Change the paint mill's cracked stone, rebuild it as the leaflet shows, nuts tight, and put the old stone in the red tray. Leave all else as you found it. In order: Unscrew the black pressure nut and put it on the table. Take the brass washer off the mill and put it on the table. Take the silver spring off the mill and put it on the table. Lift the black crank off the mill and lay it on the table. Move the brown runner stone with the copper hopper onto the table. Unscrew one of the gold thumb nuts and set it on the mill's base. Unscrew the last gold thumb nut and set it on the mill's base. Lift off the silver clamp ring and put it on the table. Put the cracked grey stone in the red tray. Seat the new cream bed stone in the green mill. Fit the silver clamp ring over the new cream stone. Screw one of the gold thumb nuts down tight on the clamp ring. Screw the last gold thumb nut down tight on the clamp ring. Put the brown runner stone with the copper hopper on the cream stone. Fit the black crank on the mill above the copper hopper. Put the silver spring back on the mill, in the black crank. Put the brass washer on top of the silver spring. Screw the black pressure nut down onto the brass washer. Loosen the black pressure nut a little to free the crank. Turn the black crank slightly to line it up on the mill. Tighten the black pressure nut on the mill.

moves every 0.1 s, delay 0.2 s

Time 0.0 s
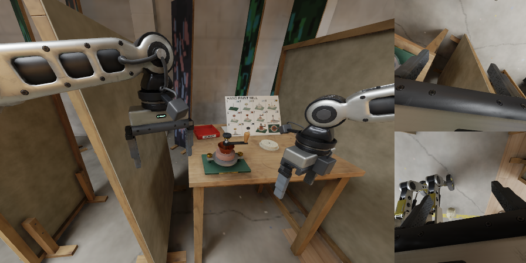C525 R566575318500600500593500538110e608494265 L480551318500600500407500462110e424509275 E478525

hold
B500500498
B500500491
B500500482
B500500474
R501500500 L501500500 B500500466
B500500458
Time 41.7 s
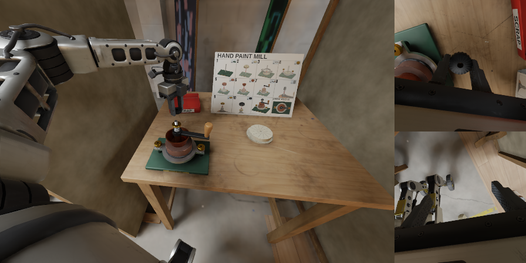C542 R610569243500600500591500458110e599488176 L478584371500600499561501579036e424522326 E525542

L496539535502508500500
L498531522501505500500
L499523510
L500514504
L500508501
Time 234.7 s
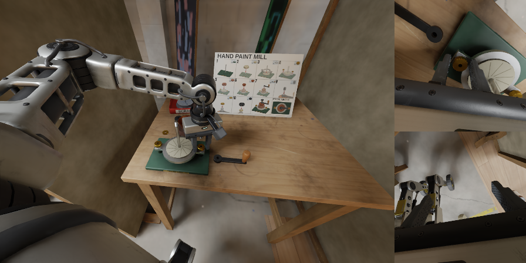C542 R610570243500600500591500458110e600488176 L503592328499600500412499453035e433524329 E525542

L500500500500440500500e499495499
L500500500500441500500
L500500500500441500500
L500500500500440500500
L500500500500440500500
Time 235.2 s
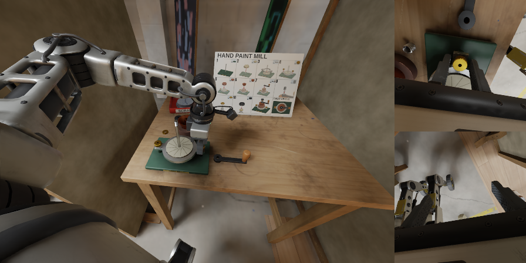C542 R610569243500600500591500458110e599488176 L503592328500600499504499400035e433522329 E525542

L500500500500440500500e500494499
L500500500501441500500
L500500500501441500500
L500500500500440500500
L500500500500440500500
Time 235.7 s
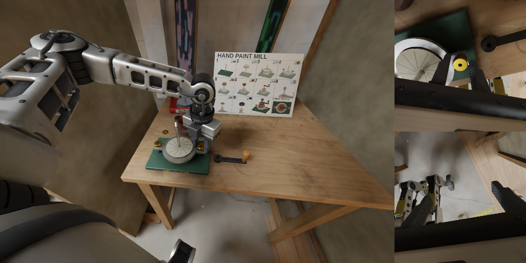C542 R610569243500600500591500458110e599488176 L503592328500600500592500460035e433521328 E525542

L500500500500440500500e501497500
L500500500500441500500
L500500500500441500500e502494499
L500500500500443500500
L500499500500459500500
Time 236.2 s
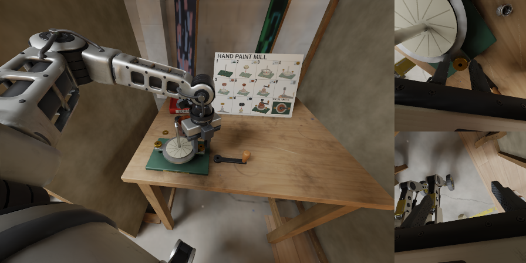C542 R610569243500600500591500458110e600488176 L503592328501600500576499566035e433520328 E525542

L500500500500478500476
L500500500500491500500
hold
hold
L500500500500504500500
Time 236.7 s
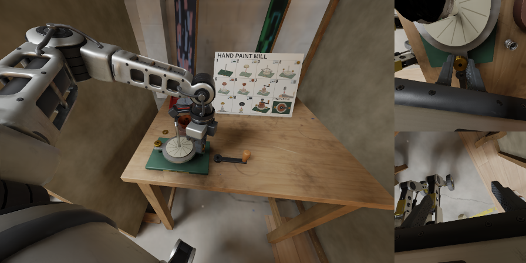C542 R610569243500600500591500458110e599488176 L503592328500600501542499591023e433519328 E525542

L500500499500525500500
L500500499500547500500
L500500499500558500500e500501500
L500500499500560500500
L500500499500560500500
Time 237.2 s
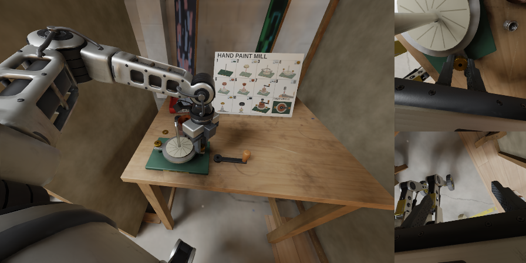C542 R610569243500600500591500458110e599488176 L503592328501600500586499552023e433520328 E525542

L500500499500560500500
L500500499500559500500
L500500499500559500500e500501500
L500500499500560500500
L500500499500560500500
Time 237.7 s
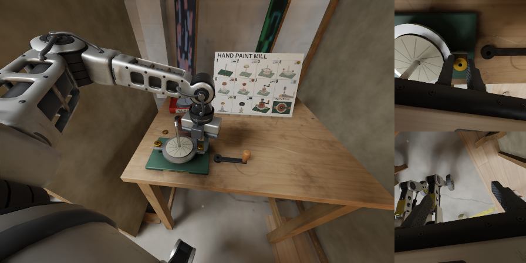C542 R610569243500600500591500458110e599488176 L503592328501600500584499446023e432521328 E525542

L500500499500560500500
L500500499500560500500e503501501
L500500499500560500500
L500500499500560500500
L500500499500559500500
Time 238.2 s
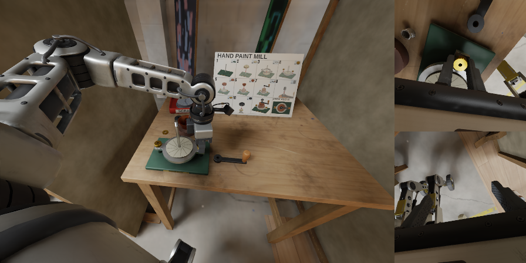C542 R610570243500600500591500458110e600488176 L503593328500600499487499401023e432524328 E525542

L500500499500559500500e501500500
L500500499500560500500
L500500499500560500500
L500500499500560500500
L500500499500560500500e500501500
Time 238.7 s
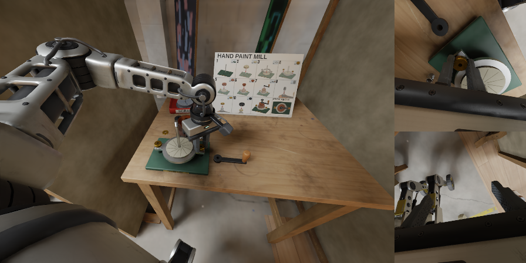C542 R610569243500600500591500458110e600488176 L503592328499600500405499469023e432525329 E525542

L500500499500560500500
L500500499500560500500
L500500499500560500500e500500500
L500500499500556500500
L500500499500540500500
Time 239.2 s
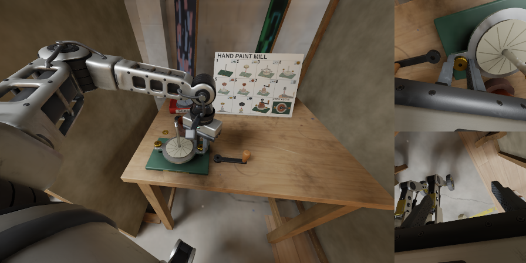C542 R610569243500600500591500458110e600488176 L503592328500600501431499572023e432525329 E525542

L500500499500523500500
L500500499500510500500
L500500500500503500500
hold
hold
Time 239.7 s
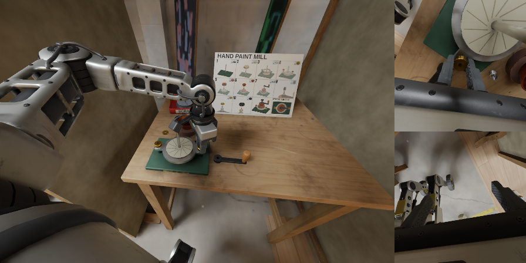C542 R610570243500600500591500458110e600488176 L503592328500600501466499594023e432526329 E525542

L500500499500500500512
hold
L500500500
hold
L500500501500495500500
L500500500500475500500
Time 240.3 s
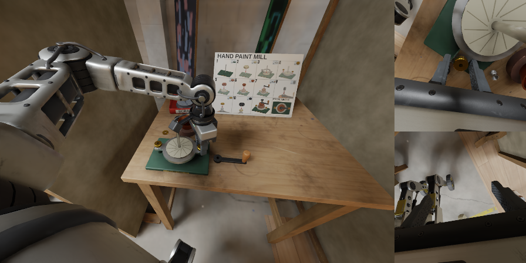C542 R610570243500600500591500458110e600488176 L503592328500600501466499594035e432526329 E525542

L500500500500453500500e502497500
L500500500500443500500
L500500500500440500500
L500501500500440500500e502498500
L500500500500440500500
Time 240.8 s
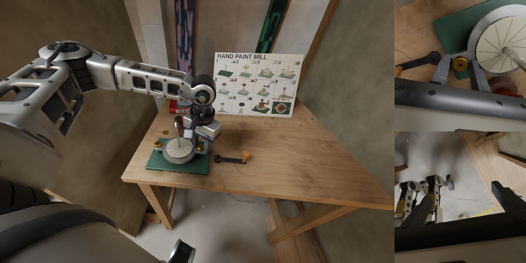C542 R610570243500600500591500458110e600488176 L503593328499600500408499540035e432526329 E525542

L500499500500440500500
L500500500500440500500e500498500
L500500500500441500500
L500500500500441499500
L500500500500440500500e499496499
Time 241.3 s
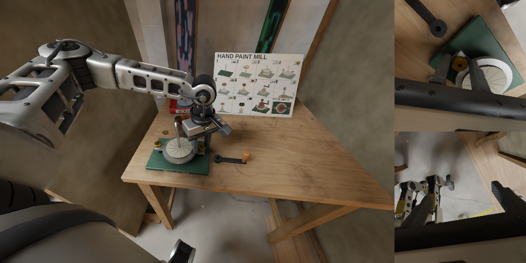C542 R610570243500600500591500458110e600488176 L503593328499600500424499435035e433525329 E525542

L500500500500440500500
L501500500501441500500
L500500500500441500500
L500500500500440500500e501497500
L500500500500440500500
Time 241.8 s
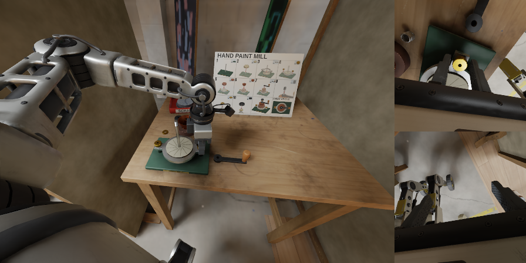C542 R610569243500600500591500458110e599488176 L503592328500600499526499403035e432523329 E525542

L500500500500440500500
L500500500500440500500e499495499
L500500500500441500500
L500500499500441500500
L500500500500440500500
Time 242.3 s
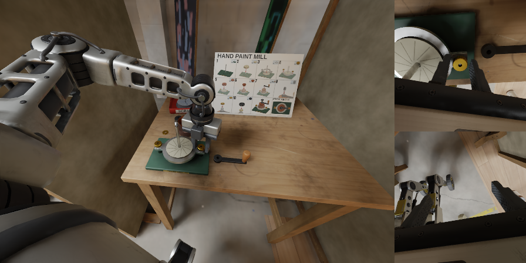C542 R610569243500600500591500458110e600488176 L503592328501600500598499482035e433521328 E525542

L500500501500440500500e502494499
L500500500500440500500
L500500500500444500500
L500500500500460500500
L500500500500477500476
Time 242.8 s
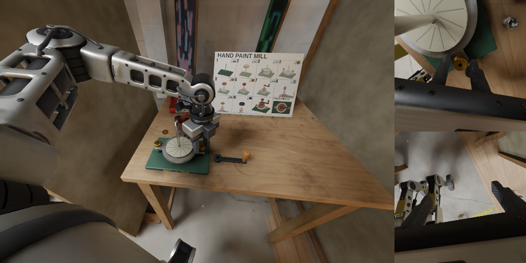C542 R610569243500600500591500458110e599488176 L503592328501600501560499580035e433519328 E525542

L500500500500490500500
hold
hold
L500500500500504500500
L500500500500524500500
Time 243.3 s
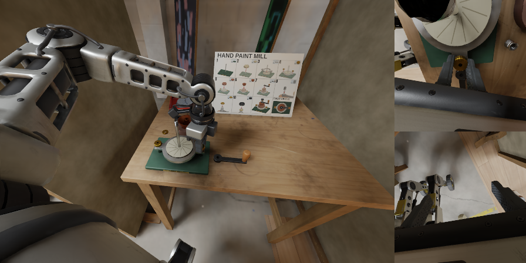C542 R610569243500600500591500458110e599488176 L503592328501600501542499591023e433519328 E525542

L500500500500545500500
L500500500500554500500e500500500
L500500500500556500500
L500500500500557500500
L500500500500557501500
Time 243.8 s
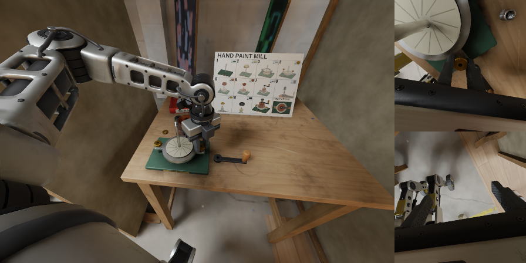C542 R610569243500600500591500458110e599488176 L503592328501600500593499536023e433520328 E525542

L500500500500556500500
L500500500500556500500e501500500
L500500500500556500500
L501500500500557500500
L501500500500557500500
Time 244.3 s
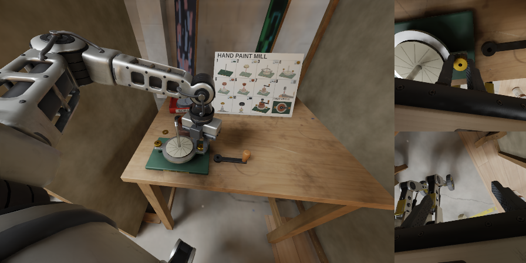C542 R610569243500600500591500458110e599488176 L503592328500600499577499437023e432521328 E525542

L501500500500556500500
L501500500500556500500e501501501
L501500499500557500500
L501500499500557500500
L501500499500554500500e500500500
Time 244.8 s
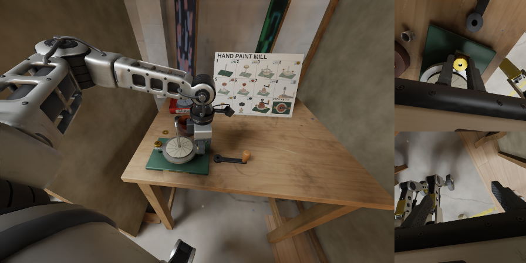C542 R610570243500600500591500458110e600488176 L503593328500600500483500401023e433524329 E525542

L501500499500540500500
L501500499500523500500
L501500499500511500500
hold
hold
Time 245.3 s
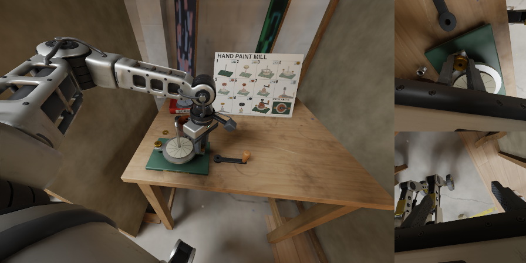C542 R610569243500600500591500458110e600488176 L503593329499600500430500429023e433524329 E525542

L501500499499509500500
L501500499499517500500
L501500499500520500500
L501500499500520500500
L500500499500520500500
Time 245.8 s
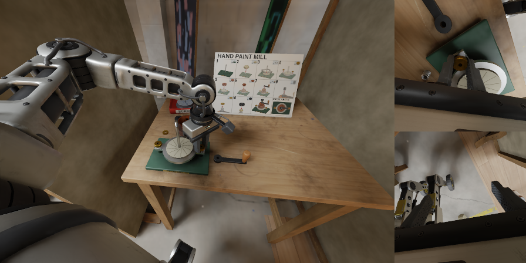C542 R610570243500600500591500458110e600488176 L503593329499600500418500443023e433524329 E525542

L500500499499520500500
L500500500500500500500
hold
hold
hold
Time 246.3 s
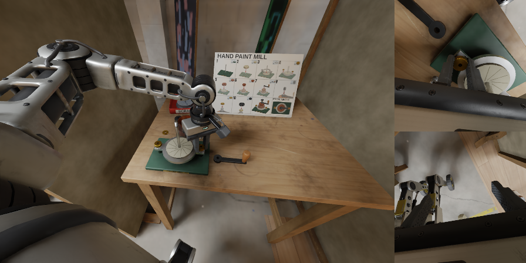C542 R610570243500600500591500458110e600488176 L503593329499600500410500457023e432525329 E525542

hold
L500500500500499500513
hold
L500499500
L500494500
L500487500
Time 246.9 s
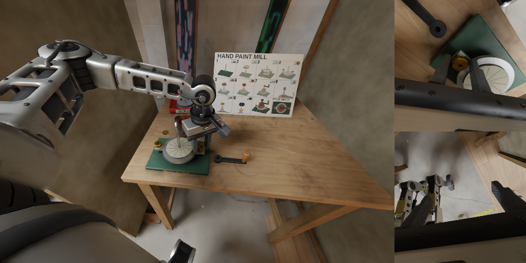C542 R610570243500600500591500458110e600488176 L503593329499600500410500456036e432525329 E525542

L499475500500499500500
L498464500500498500500
L494453501500495500500
L488447502500491500500e488477491
L477449503500483500500e479478487
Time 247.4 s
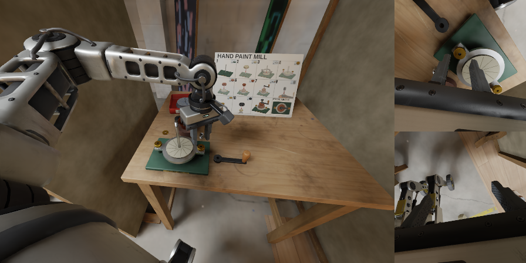C542 R610570243500600500591500458110e600488176 L502577329500600501412500452036e430519327 E525542

L467457503500476500500
L459474504499469500500
L454492505499465500500
L452514505500464501500
L454531505500466501500
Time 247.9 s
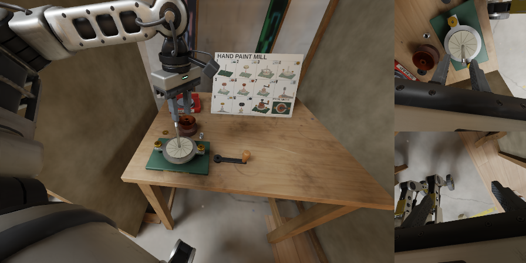C542 R610570243500600500591500458110e600488176 L483558331500600500445500417036e413514318 E525542

L462544504499472500500
L472550503500479500500
L483550501500487500500e486516489
L492544501500494500500e493511495
L497532501e498506499
